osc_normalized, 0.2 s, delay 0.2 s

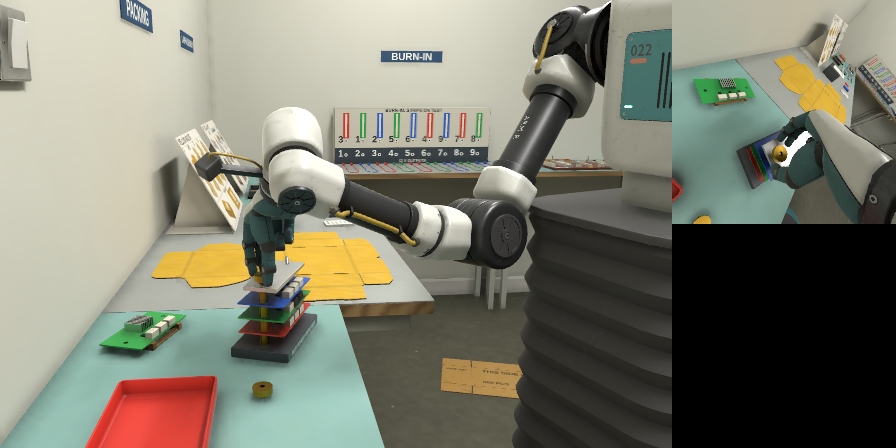R 500 -281 931, 0 -1 -100, -7 -100 1, 35, tips 15 22 124, 24 72 125, 6 72 125, -10 40 66, -22 40 59. Base. Camera 757 500 1190, -42 -88 -22, -90 43 0

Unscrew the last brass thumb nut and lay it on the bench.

[0.000, 0.000, 0.000, 0.000, 0.000, 0.000, 0.59, -0.001, 0.069, 0.000, 0.000, -0.068, 0.000, 0.000, -0.069, 0.000, 0.000, 0.000, 0.000, 0.000, 0.000, 0.000, 0.000, 0.000, 0.000]
